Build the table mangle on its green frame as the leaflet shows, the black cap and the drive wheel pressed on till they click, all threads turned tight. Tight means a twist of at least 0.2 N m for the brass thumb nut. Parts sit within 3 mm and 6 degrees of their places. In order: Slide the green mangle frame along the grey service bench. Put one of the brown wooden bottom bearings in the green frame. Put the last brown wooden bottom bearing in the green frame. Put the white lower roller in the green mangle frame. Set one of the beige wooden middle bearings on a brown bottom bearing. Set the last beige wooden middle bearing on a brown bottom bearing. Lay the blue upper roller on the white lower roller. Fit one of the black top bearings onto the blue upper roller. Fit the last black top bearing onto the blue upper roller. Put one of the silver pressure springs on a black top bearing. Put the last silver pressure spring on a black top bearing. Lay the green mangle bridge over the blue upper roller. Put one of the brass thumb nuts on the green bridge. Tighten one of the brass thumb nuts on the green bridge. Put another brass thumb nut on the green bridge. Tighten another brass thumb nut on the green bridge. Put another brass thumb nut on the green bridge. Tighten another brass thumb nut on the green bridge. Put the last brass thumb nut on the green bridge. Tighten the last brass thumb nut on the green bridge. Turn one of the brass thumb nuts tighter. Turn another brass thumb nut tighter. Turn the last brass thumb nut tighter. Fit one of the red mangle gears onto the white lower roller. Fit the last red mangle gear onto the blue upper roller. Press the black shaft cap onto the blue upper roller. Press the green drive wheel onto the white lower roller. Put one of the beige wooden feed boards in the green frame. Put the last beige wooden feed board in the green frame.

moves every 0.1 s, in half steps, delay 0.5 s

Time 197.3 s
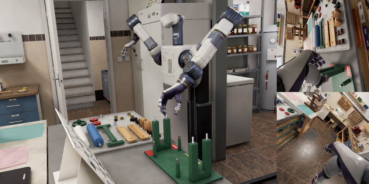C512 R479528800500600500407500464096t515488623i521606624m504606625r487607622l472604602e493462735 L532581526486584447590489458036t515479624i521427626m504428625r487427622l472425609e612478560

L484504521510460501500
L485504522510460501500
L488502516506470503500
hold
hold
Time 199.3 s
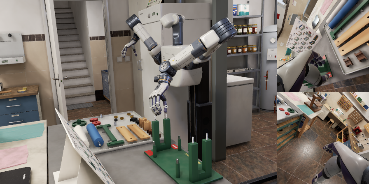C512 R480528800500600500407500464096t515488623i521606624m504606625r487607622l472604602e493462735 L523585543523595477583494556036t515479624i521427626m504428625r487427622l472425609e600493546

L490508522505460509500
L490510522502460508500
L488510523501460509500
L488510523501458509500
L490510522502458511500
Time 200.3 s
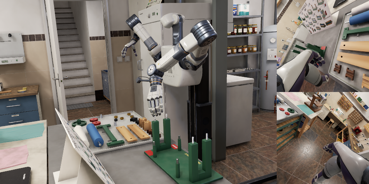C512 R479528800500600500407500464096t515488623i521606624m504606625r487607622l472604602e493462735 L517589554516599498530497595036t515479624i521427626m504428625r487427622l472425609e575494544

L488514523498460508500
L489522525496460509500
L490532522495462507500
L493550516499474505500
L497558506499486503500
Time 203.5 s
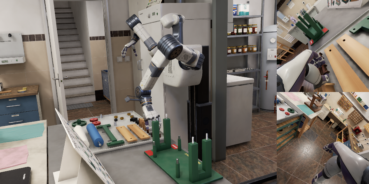C512 R479528800500600500407500464096t515488623i521606624m504606625r487607622l472604602e493462735 L508617564500600501465500594032t515477624i521430626m504429625r487430622l472428609e538507552

Lt500482495i500507497m500501498r501502499
Lt501474492i500512496m500503498r501503499
Lt501475492i500513496m500505498r501503499
Li500514496m500506498
Lr500504499
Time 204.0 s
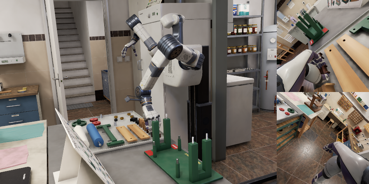C512 R479528800500600500407500464096t515488623i521606624m504606625r487607622l472604602e493462735 L508617564500600501465500594026t516477625i521435626m504436626r487438622l472436609e538507552

Lt500477493
hold
hold
L501462497e532490484
L503426489e559474475
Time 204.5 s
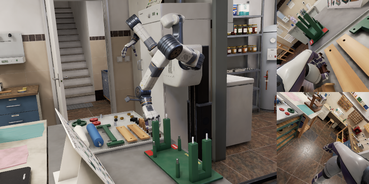C512 R479528800500600500407500464096t515488623i521606624m504606625r487607622l472604602e493462735 L508617564500600501465500594023t516473624i521435626m504435625r487436622l473439609e538507552

L507402464e587458471
L512406440
L515412422
L516418415500502500500
L514420409
L515422406
L517426405
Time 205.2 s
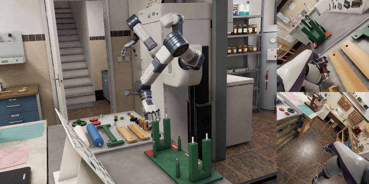C512 R479528800500600500407500464096t515488623i521606624m504606625r487607622l472604602e493462735 L508606561500600501466500594023t516474624i521435626m504435625r487437622l473439609e547503548

L518428402
L517434400
L517440398
L518450395497502499500
L517464400
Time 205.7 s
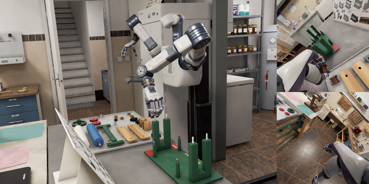C512 R479528800500600500407500464096t515488623i521606624m504606625r487607622l472604602e493462735 L512586541500600501466499594023t516473624i521435626m504435625r487437622l473439609e572496543

L511500431
L505534465
L502538492t499477493r501505498
L499520498
hold
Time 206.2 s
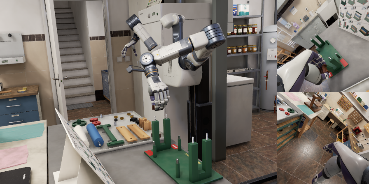C512 R479528800500600500407500464096t515488623i521606624m504606625r487607622l472604602e493462735 L516570517500600501467499594023t516473624i521435626m504435625r487437622l473439609e587498542

hold
hold
hold
hold
L500502500501498502500
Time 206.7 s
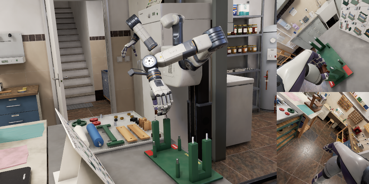C512 R479528800500600500407500464096t515488623i521606624m504606625r487607622l472604602e493462735 L517574507500600500467500595023t516474624i521435626m504435625r488437622l473439609e589501541

L503504501502496503500
L503508501
L500510500
L500512500
L500512500
L500514500
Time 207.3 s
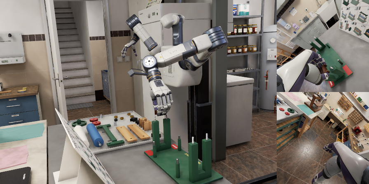C512 R479528800500600500407500464096t515488623i521606624m504606625r487607622l472604602e493462735 L517574507500600500467500594023t516474624i521435626m504436625r488437622l473439609e588501541

L500514500
L500512500
L500512500
L500514500
L500514500
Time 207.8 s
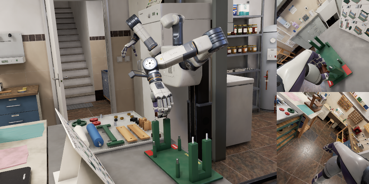C512 R479528800500600500407500464096t515488623i521606624m504606625r487607622l472604602e493462735 L518577508499600501466499594023t516474624i521435626m504436625r488437622l473439609e589502540

L500512500
L500512500
L500514500
L500514500
hold
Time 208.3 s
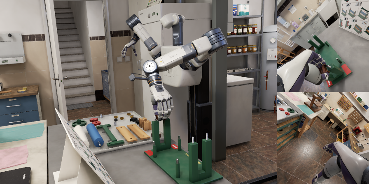C512 R479528800500600500407500464096t515488623i521606624m504606625r487607622l472604602e493462735 L518580508499600501466499594023t516474624i521435626m504436625r488437622l473439609e588503540

hold
hold
L498520501
L498542501
L500558500
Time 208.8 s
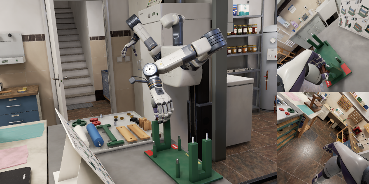C512 R479528800500600500407500464096t515488623i521606624m504606625r487607622l472604602e493462735 L518583507499600501466499594023t516474624i521435626m504436625r488437622l473439609e587503540

L498558501
L498552501
L501544502m501504499r500504499
L501528502
hold
L498502501
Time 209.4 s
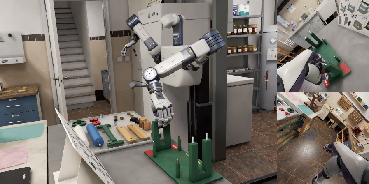C512 R480528800500600500407500464096t515488623i521606624m504606625r487607622l472604602e493462735 L518590507499600501466499594023t516474624i521435626m504436625r488437622l473439609e584505539

hold
hold
Lt499488497i499508498m500503499r500502499
Lt500501500i500501500m500501500r500501500
Lt500502500i500498500m500498500r500498500l500498500
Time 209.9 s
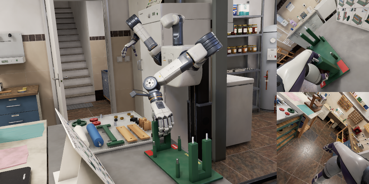C512 R479528800500600500407500464096t515488623i521606624m504606625r487607622l472604602e493462735 L518598507499600501466499594023t516474624i521435626m505435625r487436622l473439609e581507538

Lt500504500i500496500m500496500r500496500l500495500
Lt500508500i500490500m500490500r500488499l499486500
Lt499506500i500491499l500486500
Lt499503500i500495500m500495500r500493500
Lr500499500
Li500501500m499501500
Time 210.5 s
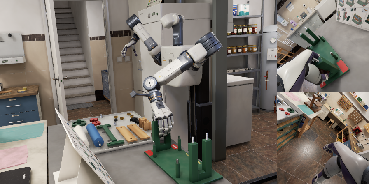C512 R480528800500600500407500464096t515488623i521606624m504606625r487607622l472604602e493462735 L518598508499600501466499594027t516476625i521433626m505434626r487435622l473438609e581507538

hold
L500480500
L500442500
L500404500
L500384500
L502388511i500499500m500499500r500499500l500499500
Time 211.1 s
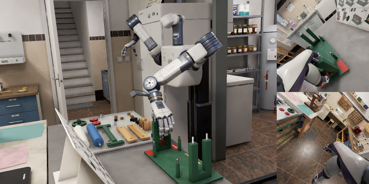C512 R479528800500600500407500464096t515488623i521606624m504606625r487607622l472604602e493462735 L518598508499600501466499594041t515481625i521425626m504426626r487425622l473423609e581507538

L500404532
L498446561
L495496588
L495538604499498498500e472494500
L495558607e456494500
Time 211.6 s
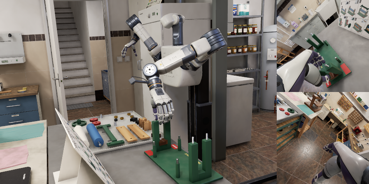C512 R480528800500600500407500464096t515488623i521606624m504606625r487607622l472604602e493462735 L518580508498600501466499594041t515481625i521425626m504426626r487425622l473423609e586504540

L495566604
L496572601
L497578596502500499500
L497586587
L497584564502498499500
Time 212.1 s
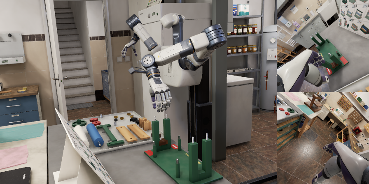C512 R480528800500600500407500464096t515488623i521606624m504606625r487607622l472604602e493462735 L517575526499600500465500594041t515481625i521425626m504425626r487424622l473423609e588499541

L498580536
L500560512
L500532500
hold
hold
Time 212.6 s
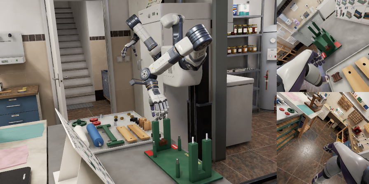C512 R479528800500600500407500464096t515488623i521606624m504606625r487607622l472604602e493462735 L516594548500600500465500594041t515481625i521425626m504425626r487424622l473423609e571498543

hold
L491520496500502500500
L483540491499504498500
L482552489499504498500
L487548494
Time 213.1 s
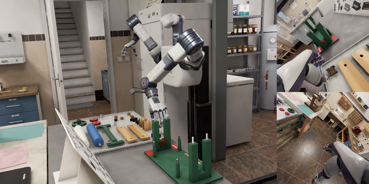C512 R479528800500600500407500464096t515488623i521606624m504606625r487607622l472604602e493462735 L516603551500600500464500593041t515481625i521425626m504425626r487424622l473423609e561502543

L494544497
L500538500
L500524500
L500510500
hold
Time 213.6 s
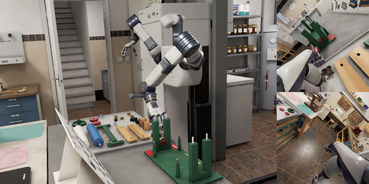C512 R479528800500600500407500464096t515488623i521606624m504606625r487607622l472604602e493462735 L514611550501600500466500594041t515481625i521425626m504425626r487424622l473423609e556505543

hold
Lt500495500i500505500m500506500r500505500l500506500
hold
Lt500495500i500506500m500506500r500505500
Lt500495500i500506500m500506500r500505500l500505500
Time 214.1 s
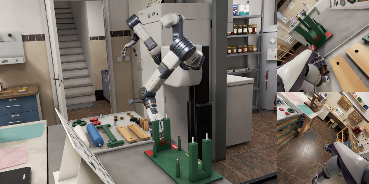C512 R479528800500600500407500464096t515488623i521606624m504606625r487607622l472604602e493462735 L513617549500600500466500594041t515481625i521425626m504425626r487424622l473423609e552509544

Lt500496500i500506500m500506500r500505500l500505500
Lt500496500i500506500m500506500r500505500l500505500
Lt500499499i500501499m500502499r500507500l500507500
Lt501489497i500504498m500503498r500506500
Lt502480494i499508497m501504497
Lt502475492i499511497m501506498r501503499
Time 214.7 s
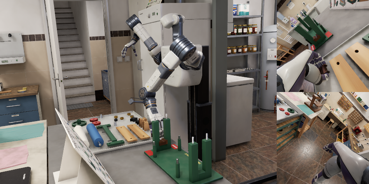C512 R479528800500600500407500464096t515488623i521606624m504606625r487607622l472604602e493462735 L513617549500600500466500594027t515475625i521432626m504433626r487431622l473430609e552509544

Lt501477493i499512497r501504499
Lt500478493m500506498
hold
Lt499478493
hold
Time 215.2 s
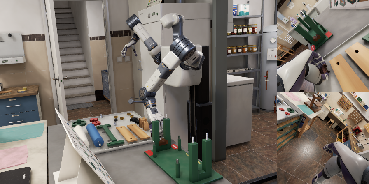C512 R479528800500600500407500464096t515488623i521606624m504606625r487607622l472604602e493462735 L513617549500600500466500594024t516474624i521434625m504435625r487437622l472438609e552509544

hold
L501464497
L502428492
L508402474
L516400456
L521400440
L519404433t498478494r500505498
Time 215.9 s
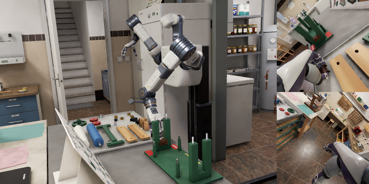C512 R479528800500600500407500464096t515488623i521606624m504606625r487607622l472604602e493462735 L513617549500600500466500594023t517473624i521434625m504435625r487437622l472438609e552509544

L520408431e600492493
L521410428
L523412424
L524414422
L525418419
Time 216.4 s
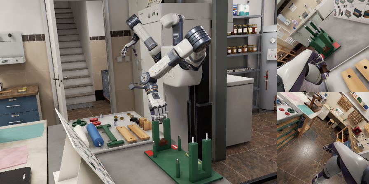C512 R480528800500600500407500464096t515488623i521606624m504606625r487607622l472604602e493462735 L516594540500600500466500594023t517473624i521434625m504435625r487437622l472438609e569500542

L526420416498502501500
L527428411
L530434407
L529442402499500498500t498478492
L530450400
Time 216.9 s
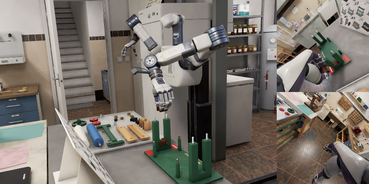C512 R480528800500600500407500464096t515488623i521606624m504606625r487607622l472604602e493462735 L521572523500600500466500594023t516473625i520434625m504435625r487438622l472438609e591500541

L532460394
L532472392
L535488388
L534500386
L535516388
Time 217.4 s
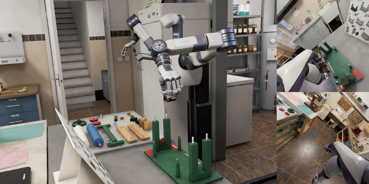C512 R480528800500600500407500464096t515488623i521606624m504606625r487607622l472604602e493462735 L528556500500600500467500594023t516473624i520434625m504435625r487438622l472438609e601503542

L533526389
L532540394t497478493
L529548398
L527562406
L522570418
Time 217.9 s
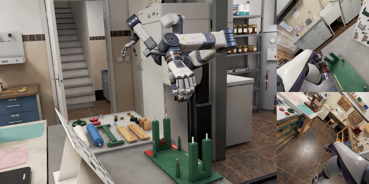C512 R480528800500600500407500464096t515488623i521606624m504606625r487607622l472604602e493462735 L536552474500600501467499594023t516473624i520434625m504435625r487437622l472438609e600503541

L513572446498502501500
L504566475
L499544494
hold
hold
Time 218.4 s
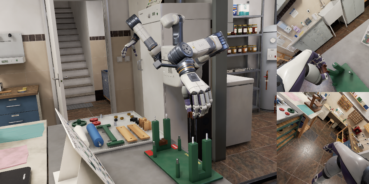C512 R479528800500600500407500464096t515488623i521606624m504606625r487607622l472604602e493462735 L544563450500600501467499594023t515473624i520434625m504435625r487437622l472438609e589507539

hold
hold
L500502500
L500506500502498499500
L500508500
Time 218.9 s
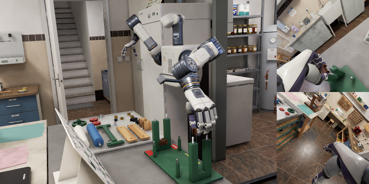C512 R479528800500600500407500464096t515488623i521606624m504606625r487607622l472604602e493462735 L545573444500600500468500595023t515473624i520434625m504435625r487437622l472438609e583512537

L499510498
L499512498i501511497m500505499
L500514500
L500514500
L502514499
L500512500
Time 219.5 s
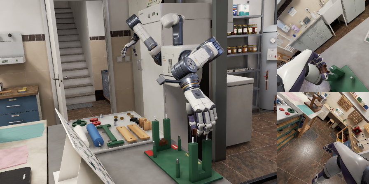C512 R480528800500600500407500464096t515488623i521606624m504606625r487607622l472604602e493462735 L545574444500600501467499594023t515473624i520434625m504435625r487437622l472438609e582513537

L500512500
L500512500
L500514500
L500512500
L500514500
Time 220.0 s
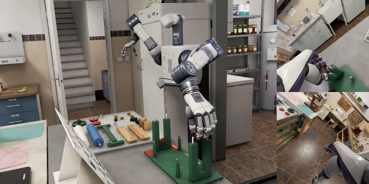C512 R479528800500600500407500464096t515488623i521606624m504606625r487607622l472604602e493462735 L545577444500600501467499594023t514473624i522435625m503435626r487436622l472438609e581514537

L500514500t500478493m501505498r501506497
L500516500
hold
L498506501i499511497r501504498
hold
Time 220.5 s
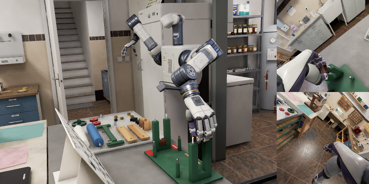C512 R479528800500600500407500464096t515488623i521606624m504606625r487607622l472604602e493462735 L545580444500600501467499594023t514473624i522435625m503435626r487436622l472438609e581515536

hold
hold
L499522498
L499542498
L500558500
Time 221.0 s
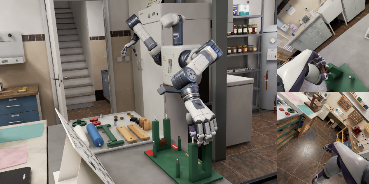C512 R479528800500600500407500464096t515488623i521606624m504606625r487607622l472604602e493462735 L545583444500600501467499594023t515473624i522434625m504435626r487436621l472438609e581516536

L497558499
L498554501e478514499
L498544501e463498503
L497526499e464492505
L499510498
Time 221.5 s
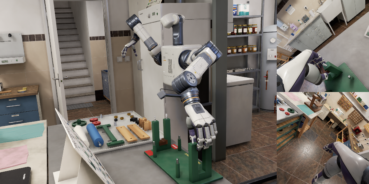C512 R480528800500600500407500464096t515488623i521606624m504606625r487607622l472604602e493462735 L545588444500600501467499594024t515473624i522434625m504435626r487436621l472438609e580517536

hold
Lt501478494r500504499
hold
Lt500489497i500506498m500503499r500502499
Lt500500499i500500501m500500501r501500500
